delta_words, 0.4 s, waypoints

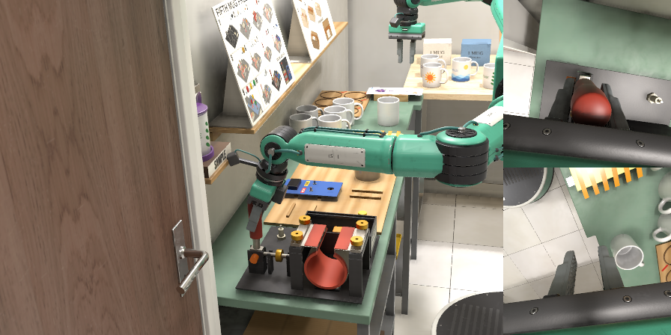R 484 563 2160, 0 100 1, -89 0 46, 28. L -42 704 1327, -33 94 12, 31 -1 95, 32. Base. Camera 849, -3 39 92, 100 7 0

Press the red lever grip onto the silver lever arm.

R right 0 tipaway 0 L right 1 down 14 away 1 tipright 1 close 31 B500500500
